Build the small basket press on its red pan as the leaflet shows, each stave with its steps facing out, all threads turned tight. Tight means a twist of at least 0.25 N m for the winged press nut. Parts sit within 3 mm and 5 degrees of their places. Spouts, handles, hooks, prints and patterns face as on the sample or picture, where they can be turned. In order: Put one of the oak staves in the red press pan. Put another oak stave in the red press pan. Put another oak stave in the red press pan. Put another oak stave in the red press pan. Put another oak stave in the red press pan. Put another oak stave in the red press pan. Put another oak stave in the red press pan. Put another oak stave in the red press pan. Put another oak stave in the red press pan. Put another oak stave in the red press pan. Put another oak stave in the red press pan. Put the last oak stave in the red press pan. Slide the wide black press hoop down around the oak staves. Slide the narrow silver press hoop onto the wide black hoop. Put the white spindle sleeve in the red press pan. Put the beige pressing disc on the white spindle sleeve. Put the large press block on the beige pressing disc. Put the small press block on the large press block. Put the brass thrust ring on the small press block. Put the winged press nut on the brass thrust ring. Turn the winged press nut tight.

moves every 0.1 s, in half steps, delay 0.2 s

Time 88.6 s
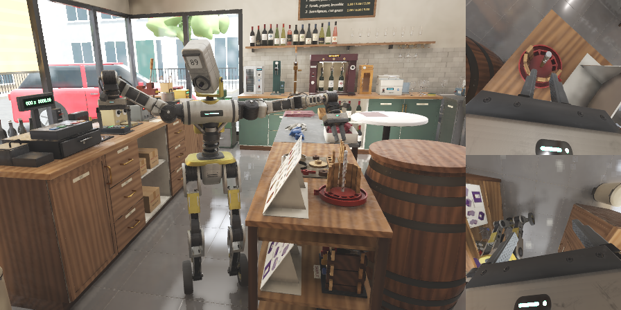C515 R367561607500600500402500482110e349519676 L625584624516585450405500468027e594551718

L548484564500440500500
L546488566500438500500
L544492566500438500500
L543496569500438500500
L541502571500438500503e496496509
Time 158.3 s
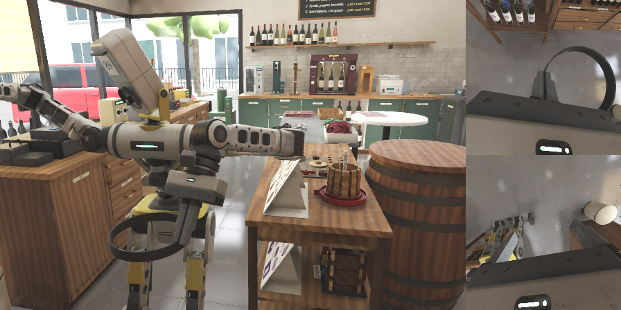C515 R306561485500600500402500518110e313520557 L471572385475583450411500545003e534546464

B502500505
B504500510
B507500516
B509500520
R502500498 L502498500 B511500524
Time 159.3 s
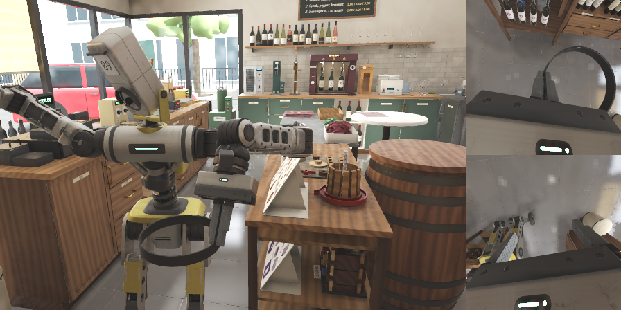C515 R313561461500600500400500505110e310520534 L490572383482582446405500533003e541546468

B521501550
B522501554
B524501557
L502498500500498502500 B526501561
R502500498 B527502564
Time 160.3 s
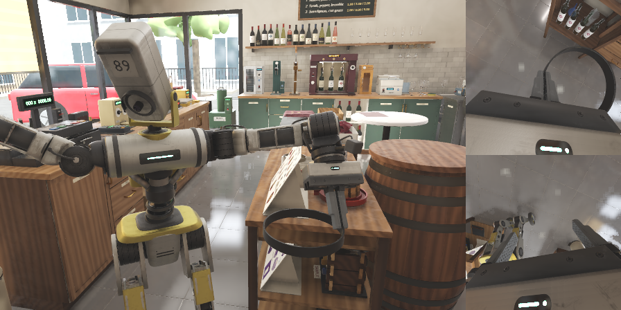C515 R359561390500600500408500461110e324520458 L553572398507583444401500488003e561546495

B533503579
B534503581
B535502583
B535502584
B535503584
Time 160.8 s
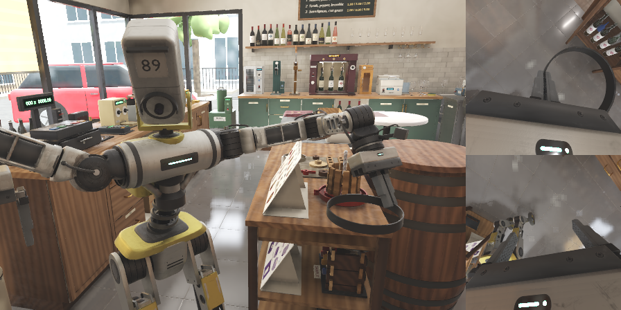C515 R407561357500600500424500436110e352520412 L589572423523583449409500459003e567546518

B536503585
B536503586
B536503586
B536503585
B536503585
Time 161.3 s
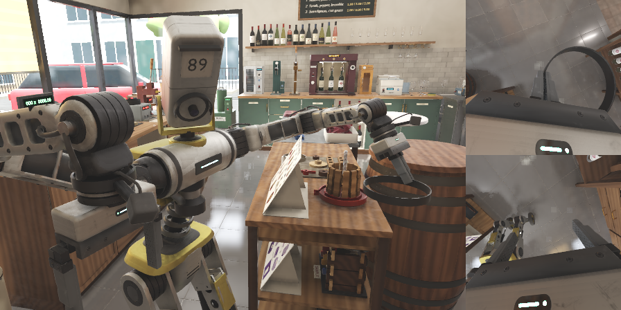C515 R466561340500600500448500414110e397520374 L617572460539583459427500431003e566546543

B535503585
B535503584
B535502582
B534502581
B533502579
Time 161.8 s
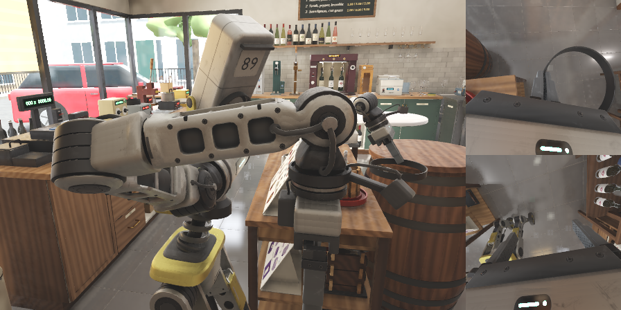C515 R527561342500600500479500402110e451520352 L632572505550583473453500412003e557546567

B532503578
B532503576
B531502573
B530501570
L500498498 B528501567
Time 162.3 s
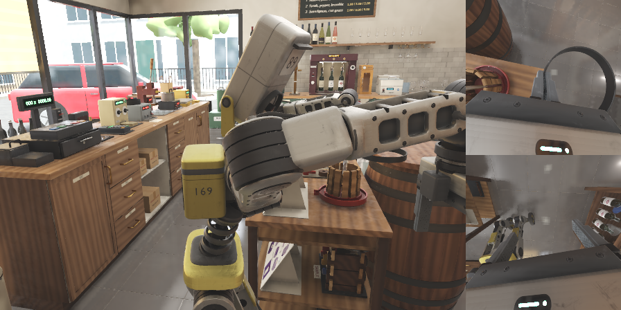C515 R581561361500600500509500400110e506520349 L633572548555583489481500402003e542546585

B527502565
B526502562
B524501558
B523501554
B521501550
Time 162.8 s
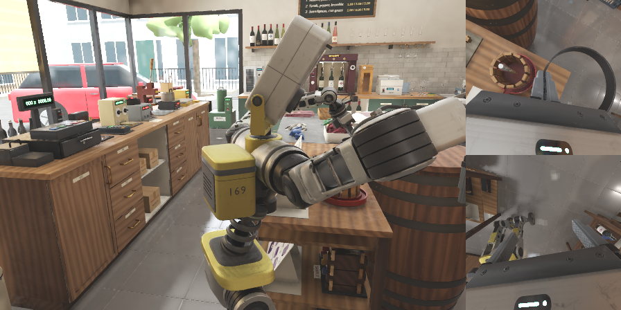C515 R619561389500600500533500406110e551520358 L623572583556583503506500400003e526546597

B520501547
R498500498 B518501543
L500498498 B516501538
B514500534
L502498498 B512500530
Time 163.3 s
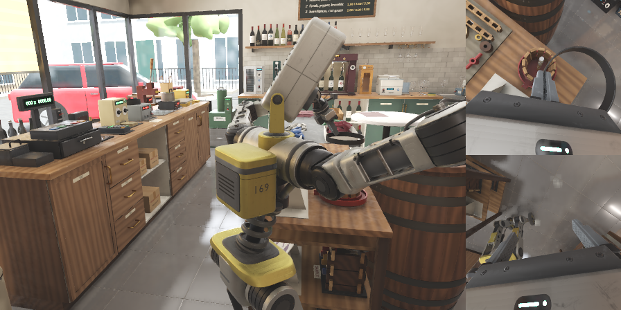C515 R642561415500600500550500413110e581520373 L611572606555583514524500403003e512546602

B511500525
B509500520
B507500516
R499500496 L500498498 B505500512
B503500507
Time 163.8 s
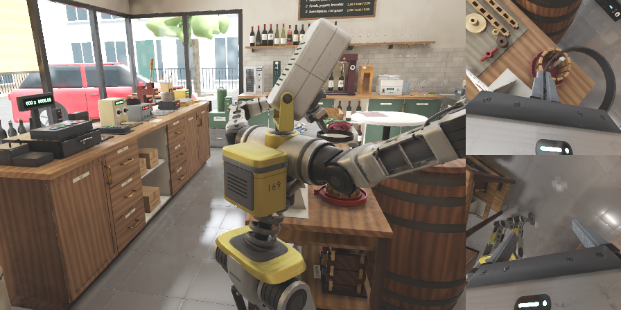C515 R652561430500600500558500419110e598520383 L603572618553583519534500406003e504546604

hold
hold
R508512511508498500500 L502484500500492500500
R517526525518496500500 L506472501500484500500
R531546541529496500500 L512474500498468498500
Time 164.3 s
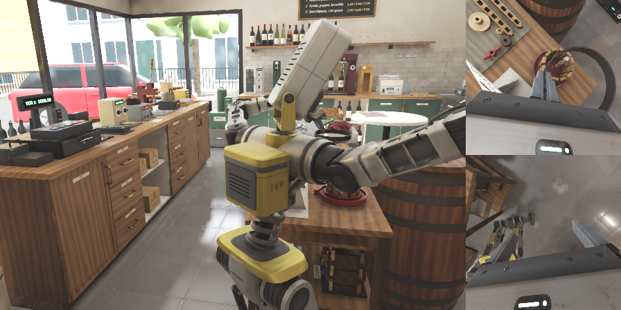C515 R654561433500600501560501420110e601520386 L601572619552583520536500407003e503546605

R538560555539494500496 L516488499498454498500
R541568571545494501500 L518504498500444500500
R541568581549496500489 L520518498500440500500
R539566588551500498500 L518538498500442498500
R538562592551502498490 L516558497500446498500
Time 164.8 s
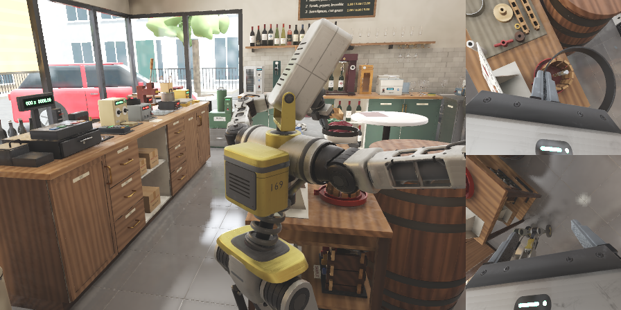C515 R664576448499594534563527427095e609535383 L605569619541583539569500428003e511541603

R532558595551504500500 L510580498498460498500
R529556598549506500490 L508592498498476498500e522526499
R525552601549508500500 L502586500
R522548604549510500490 L500570498
R516546605547514502500 L500562498
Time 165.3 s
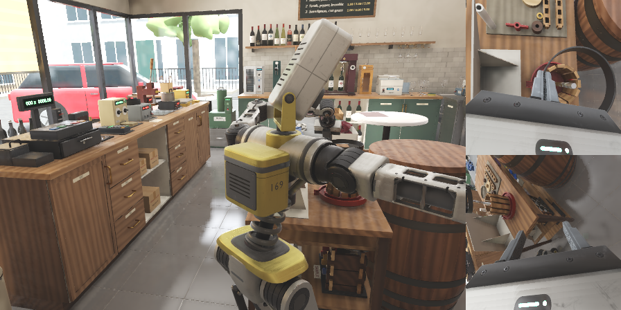C515 R673593473502569573562556445075e617558385 L608589619523583551591500459003e524545601

R510544606546516503490 L500560498
R506540607544518505500 L500552498
R500538608542520508490 L500540500
R492536608540522508500 L500520500
R484534610537522509489 L500506500
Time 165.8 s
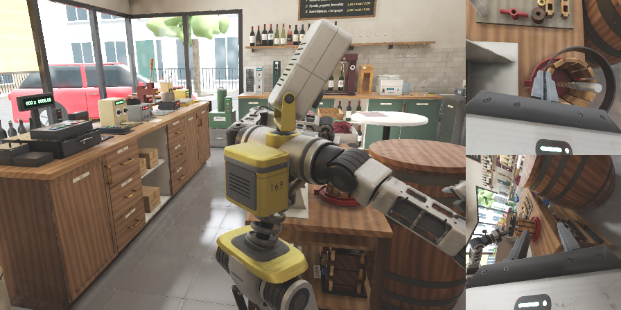C515 R677605502512532594554577466045e621586396 L608605619524583551591500459003e524552602

R478528609535524511500
R469524608531524514500
R459522607528526515500
R453516606526526517500
R443510602524524517500e498520578
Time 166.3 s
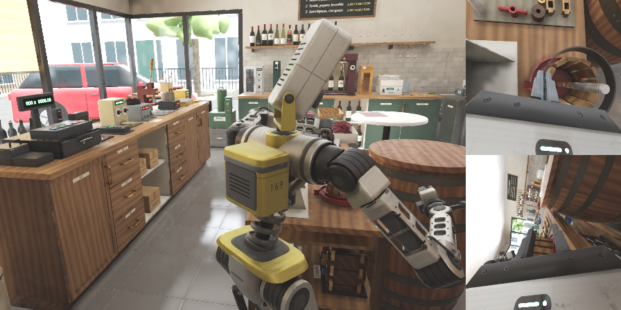C515 R672613533531503595540590484034e616611417 L608607619524583551591500458003e525553602

R434506597520524518497e495518583
R427502593514524520497e479522588
R420496588511522522500
R413486583511520522500
R410482576508518521500
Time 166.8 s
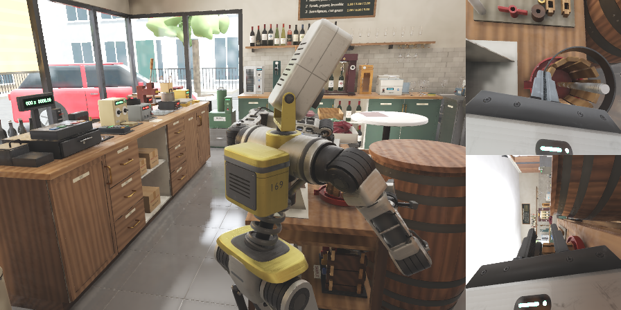C515 R655615560553493585521598495031e613618440 L608607619524583551591500458003e525553602

R411478565504516520500
R419476554502514518500
R441480539503508514500
R463486526502504508500
R484494511
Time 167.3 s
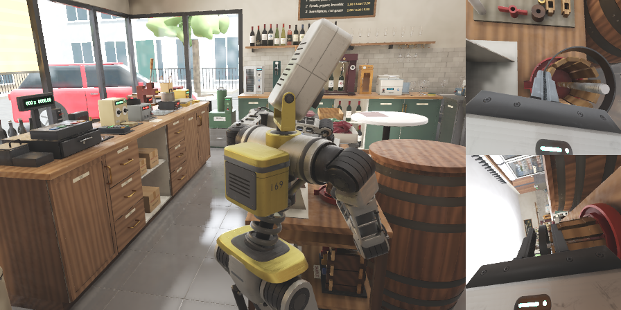C515 R632610579566499575502600500031e598623465 L608607619524583551591500458003e525553602

R495496503
R500500500500500500500
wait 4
R502498512498500502500 L501502496
R503496524496500503500 L500508492
R502496528496500503500
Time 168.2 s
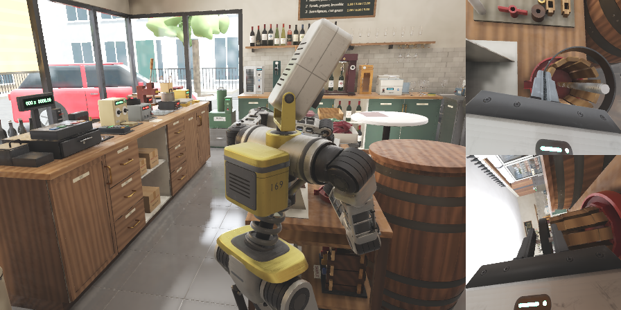C515 R628609582567500574500600500031e594622470 L608607619524583551591500458003e525553602

R499498525
R498498521
R499500516
R498500511
hold
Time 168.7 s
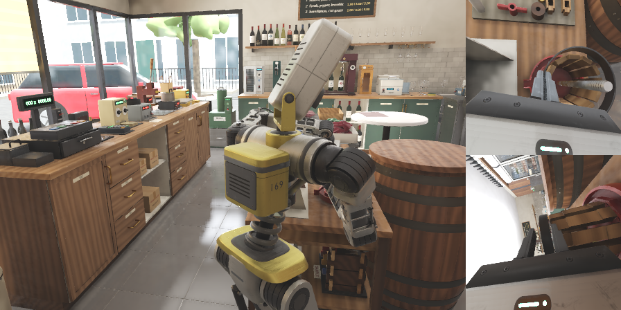C515 R629608588567503574498600498031e593619476 L608608618524583551591500458003e525554602

R500500500
R500500500500500500469
hold
hold
hold
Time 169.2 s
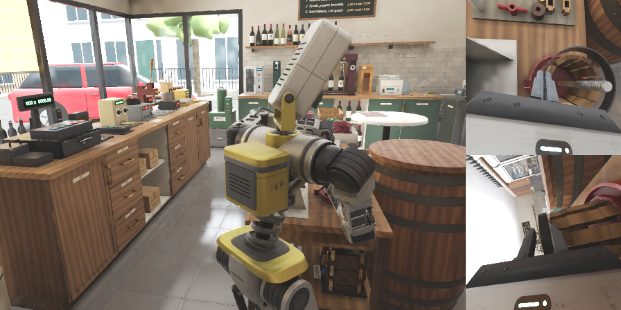C515 R629608590567503574498600498019e593618478 L608608618524583551591500458003e525554602

L500500498502498500500
hold
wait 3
L502500500500500500517
hold
R500498500 L500500500
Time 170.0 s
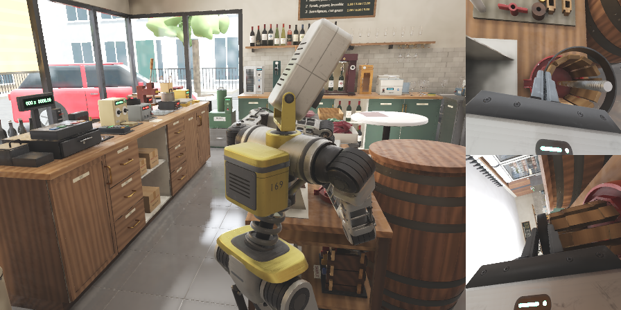C515 R629608590567503574499600498020e593619478 L608608618523583551591500459003e525554602

hold
L498498500
L500484500
L500470500
L500466500
L500470500
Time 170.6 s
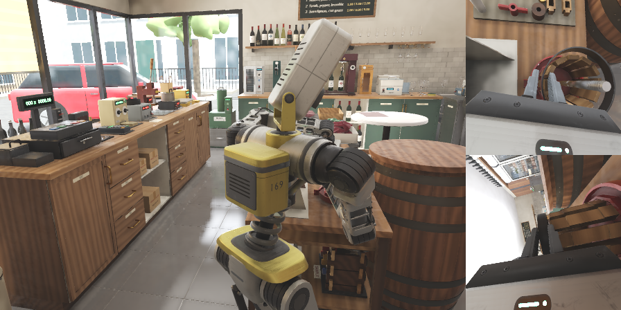C515 R629608590567503574498600497020e593618478 L608607618523583551591500459020e525553602

L500480500
hold
hold
hold
hold
